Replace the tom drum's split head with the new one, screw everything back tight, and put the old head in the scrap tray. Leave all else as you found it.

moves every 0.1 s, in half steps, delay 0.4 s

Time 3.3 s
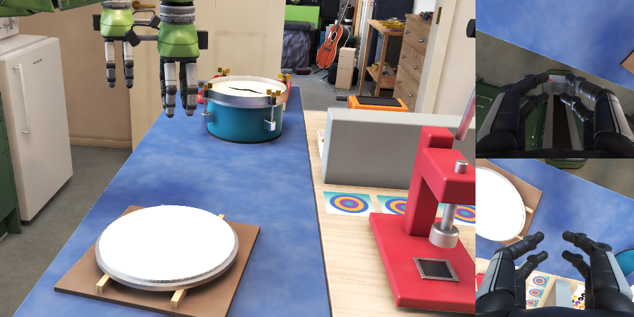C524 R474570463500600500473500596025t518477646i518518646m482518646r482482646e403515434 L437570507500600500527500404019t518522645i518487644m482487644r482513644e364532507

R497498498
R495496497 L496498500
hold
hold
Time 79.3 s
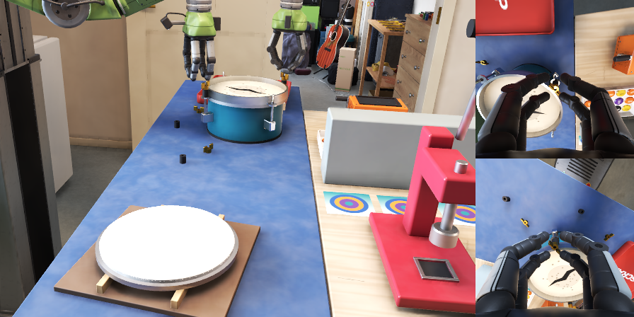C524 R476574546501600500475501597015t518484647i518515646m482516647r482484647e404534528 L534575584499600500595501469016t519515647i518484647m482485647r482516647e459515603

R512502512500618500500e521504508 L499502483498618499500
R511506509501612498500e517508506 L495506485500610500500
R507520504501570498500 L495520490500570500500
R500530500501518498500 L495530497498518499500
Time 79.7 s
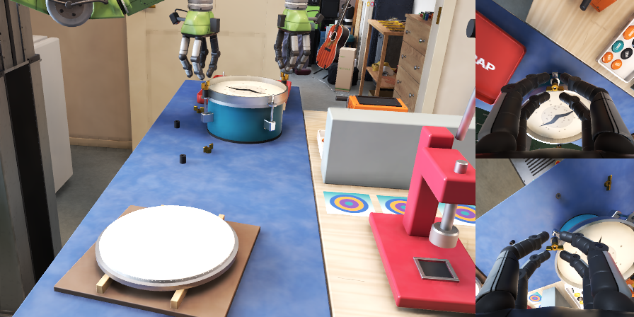C524 R477574550500600500560500580015t518484647i518515646m482516647r482484647e406534529 L537574581499600500535500406016t519515647i518484647m482485647r482516647e462509601

R490522497500454500500 L498522508498454499500
R483508494500404500500 L497506517500404500500
R482500491500384500500 L495496520500384500500
R484498488500380500500 L490498520500380500500
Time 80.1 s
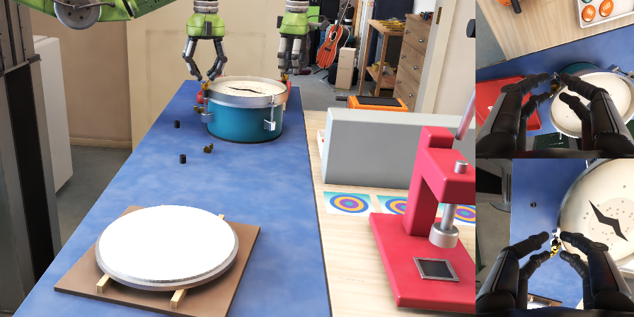C524 R480577552500600500598501519015t518484647i518515646m482516647r482484647e409536530 L537577578499600500463500407016t519515647i518484647m482485647r482516647e463506599

R489498484500382500500 L487498518500380500500
R493498481500382500500r500501499 L484498514502380501500
R497498482500380500500 L482498510502382501500
R499498483500380500500r500502499 L480498506502382501500
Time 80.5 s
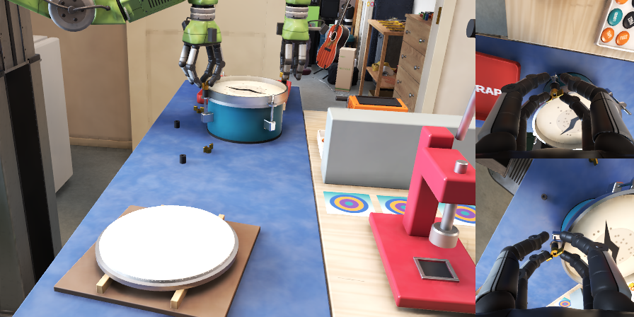C524 R478580550500600500572500569015t518484647i518515646m482516647r482484647e406536529 L537580581499600499518499402016t519515647i518484647m482484647r482516647e462510601

R503498483500382500500 L479498504500380500500r500498499
R508498486500380500500e510494499 L478498501500380500500e493516500
R512498488500380500500e516504500 L479498496502380501500m500500499e489520498
R514498492500380500500m500499499e516500500 L481498493502382501500e498510496
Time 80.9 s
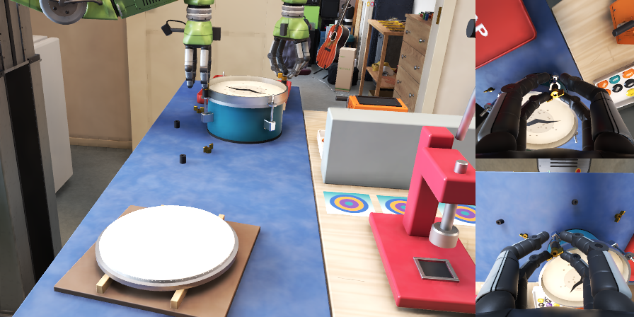C524 R476580547500600500492500600015t518484647i518515646m482516647r482483647e403532527 L535580584500600500588500453016t519515647i518484647m482484647r482517647e460517603

R515498495498380499500 L483498490499382502500
R514498499498380499500e517492503 L486498489499380502500e498500499
R514498504500382500500m500499500r500502500 L488498486500380500500m500501500r500497499
R513498506501398498500 L491498488500398500500
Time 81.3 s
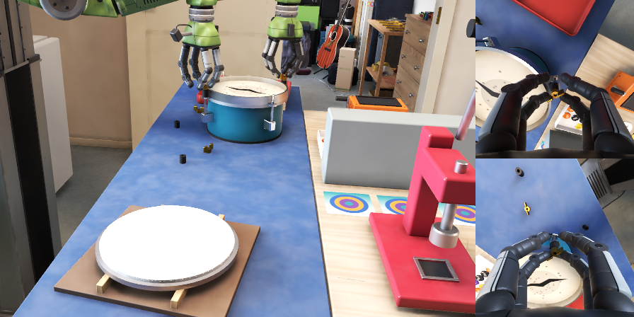C524 R478580543500600500417499556015t518484647i518515646m482516647r482484647e404530527 L531580584500600500592500540016t519515647i518484647m482484647r482517647e456523603

R499492502501478498500 L496492500500480500500m500502500
R485486498500568500500e498500499 L498486511500568500500e507498504
R479482499500612500500e498498499 L502480515500610500500m500501500r500499500e510494506
R478482501500620500500r500500499 L507480516500620500500r500501500
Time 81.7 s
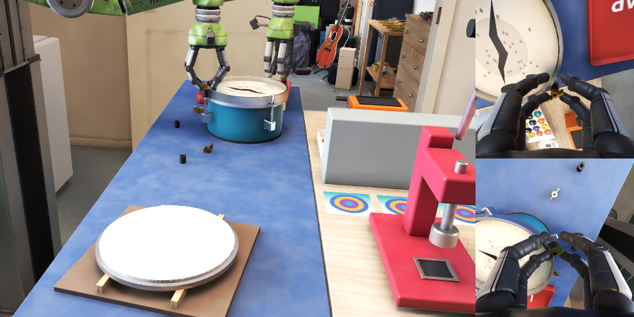C524 R482580543499600499404499471015t518484647i518515646m482516646r482484647e407528527 L528580581500600500527500596016t519515647i518484647m482483646r482516646e454525602

R481482505498620499500r500499500 L512482514500620500500r500501501
R481488507500618500500 L514486511500618500500
R486490512500618500500 L515488507500620500500
R489494514500618500500 L515490502498620499500
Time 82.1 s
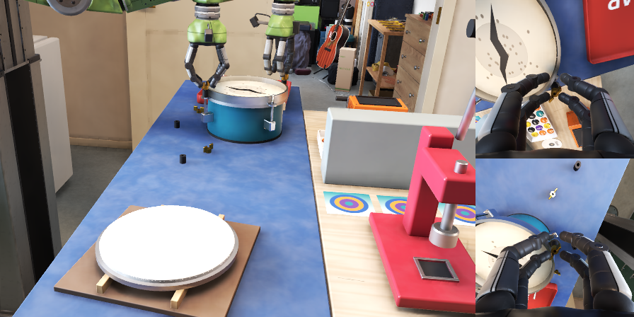C524 R481578543499600500400499497015t518484647i518515646m482516647r482485647e406527527 L529578582500600500551500586016t519515647i518484647m482485646r482514646e455525602

R492496516500620500500 L514496497498618499500
R493498519502620501500e510510506 L513498494499620497500
R497498520502618501500e510498506 L511498490501620498500
R501500517500618500500e513496506 L510498487501620498500
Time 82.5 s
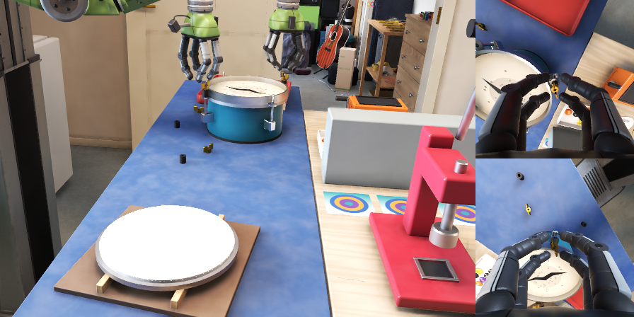C524 R477575544500600500435500576015t518484647i518515646m482516647r482485646e404532527 L532575584499600500599501513016t519515647i518484647m482485646r482515647e458519603

R505500515500620500500e515496507 L507498485498618499500e512478491
R508500514500620500500e516500508 L502498485498618499500e511486490
R512500512500620500500e519504507 L499500483498620499500e505482491
R514504508501610498500e520510505 L496504484498610499500e503480490
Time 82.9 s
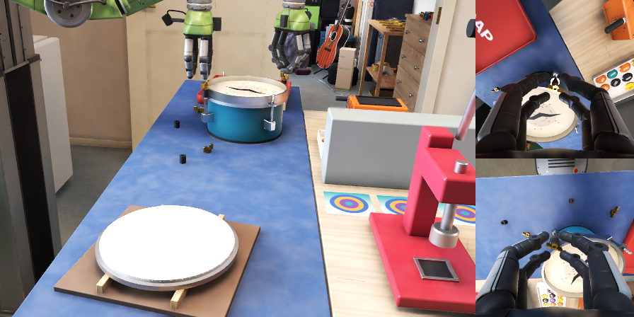C524 R477574548500600500519500598015t518484647i518515646m482516647r482485647e405534528 L536574583499600500572501431016t519515647i518484647m482485646r482515647e461512602

R507520504501570498500e511518502 L495518490498570499500e503490495
R500532500 L493532496
R498524499 L495524501
R497508501
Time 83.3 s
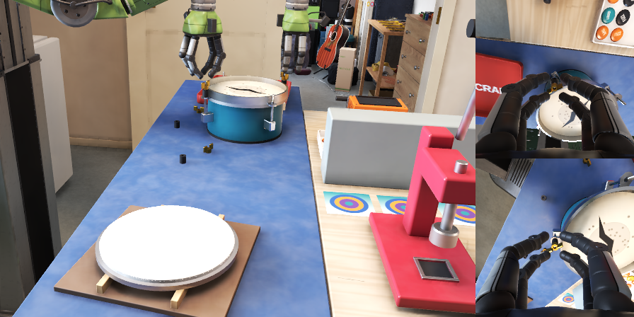C524 R479575551499600499588501547015t518484647i518515646m482516647r482485647e408534530 L537575579499600500491500400016t519515647i518484647m482485646r482515647e463507600

L496498502501500498500
R497498501500500500500
hold
R497498498500492500500 L496498502500492500500
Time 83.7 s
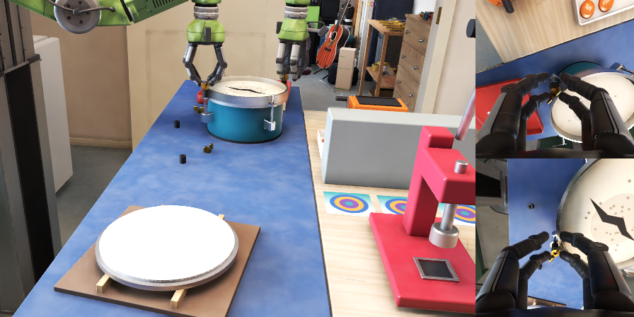C524 R480580551500600500598500518015t518484647i518515646m482516647r482485647e409538530 L537580578499600499461499408016t519515647i518484647m482485646r482515647e463507599

R490500497500450500500 L498498508500450500500
R484500492500406500500 L500496516500406500500
R483500490500386500500 L495498520500384500500
R485500486500382500500 L490498520500380500500
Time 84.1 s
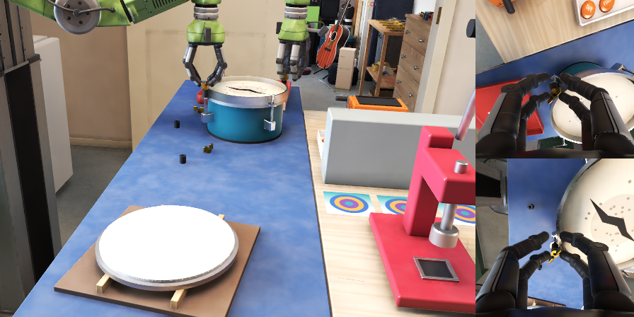C524 R480580552500600500598500518015t518484647i518515646m482516647r482485647e409538530 L537580578500600500461500408016t519515647i518484647m482485646r482515647e463508599

R488498486500382500500 L487498518500380500500r500500499
R492498483500382500500 L484498514500382500500
R497500482500380500500 L482498510502382501500
R500500481500380500500 L481498507502380501500
